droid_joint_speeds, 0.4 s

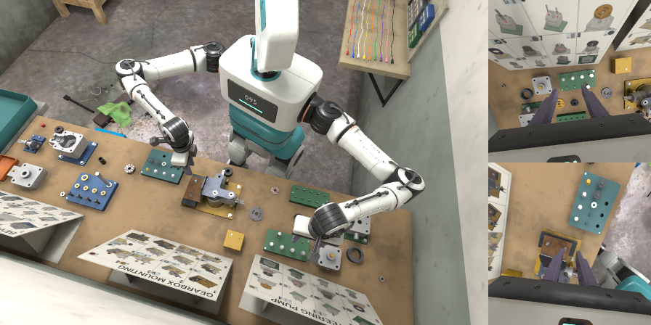R joints 97 33 -90 111 97 -91 139, 401 -101 149, 0 0 -100, -87 -49 0, 31. L joints 96 75 -77 106 97 -107 53, 400 400 212, 0 0 -100, 35 -94 0, 60. Torso joints 391. Base. Camera 674 333 1090, -39 -26 -88, -59 81 2

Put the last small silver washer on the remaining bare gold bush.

[-0.01, 0.70, -0.01, 0.13, -0.04, -0.05, -0.31, 0.76, 0.00, 0.00, 0.00, 0.00, 0.00, 0.00, 0.00, 0.53, 0.000, 0.000, 0.000, 0.000]
